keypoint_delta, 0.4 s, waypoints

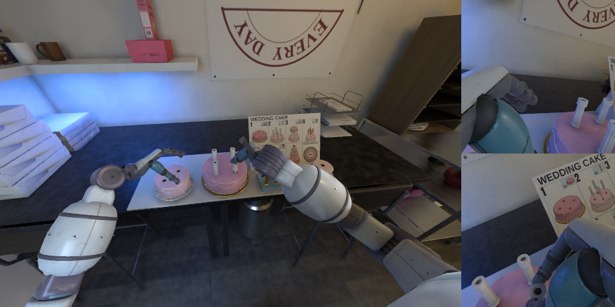R 25 440 544, -63 69 37, 51 1 86, 8, tips 21 36 153, 24 74 155, 9 55 79. L -235 467 515, 75 63 23, 5 28 -96, 119, tips 21 14 152, 30 -130 154, 6 -130 154. Base. Head -18 37. Camera 1473, 0 61 79, 100 0 0

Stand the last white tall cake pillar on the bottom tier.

R500518502504499508497499494t503514497i502486496m500501499 L500500500t500500500i500500500m500500500 B500500500 E500500
